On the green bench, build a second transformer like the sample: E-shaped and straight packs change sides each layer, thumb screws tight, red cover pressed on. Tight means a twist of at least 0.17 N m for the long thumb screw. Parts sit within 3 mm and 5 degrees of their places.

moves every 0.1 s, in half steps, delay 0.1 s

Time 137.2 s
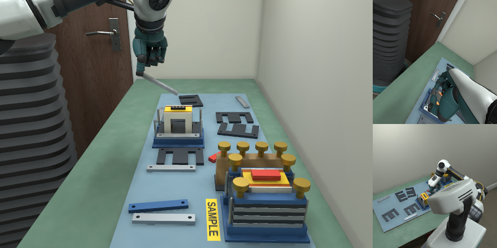C524 R475550433488599495496504600006t518531607i519560608m506545562r490542556l478541551e409516393

R539524590497500474500
R528550566496500478500
R513574536497500486500
R502580512
R498572501
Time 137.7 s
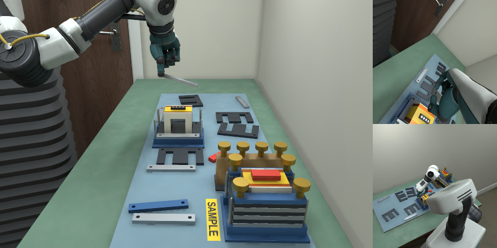C524 R485558453508599493497508600006t518531607i519560608m506545562r490542556l478541551e413535412

R497554499
R497528503
hold
hold
hold
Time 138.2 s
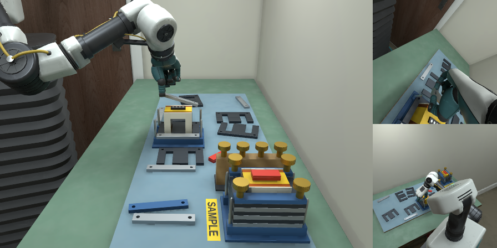C524 R485571453508599493497508600006t518531607i519560608m506545562r490542556l478541551e410540415

R498496501
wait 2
R497504499501502497500
R499510496501504497500
R498516494502506499500
R498518494500506500500
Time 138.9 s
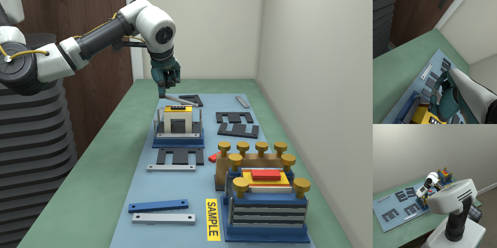C524 R485572452509599493499507600006t518531607i519560608m506545562r490542556l478541551e409540414

R498526494
R499532496499504498500
R499538496
R497538497499504498500
R497532497499504498500
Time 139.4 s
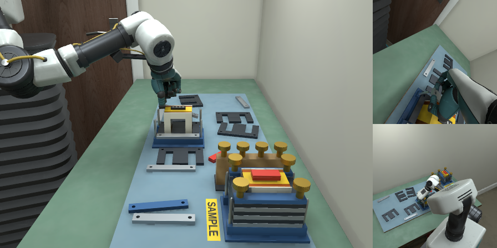C524 R485580451509599493502507600006t518531607i519560608m506545562r490542556l478541551e407542415

R497526497502506499500
R497520499502506499500
R497518499500506500500
R498512501
hold
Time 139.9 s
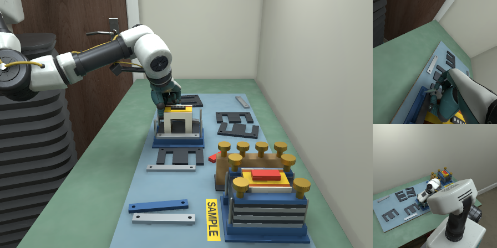C524 R485587450509599493507506600006t517531607i519560608m506545562r490543556l478542551e404544416

hold
hold
hold
R499500498500502500500t504520488
R499504498502504499500
R497506499502506499500
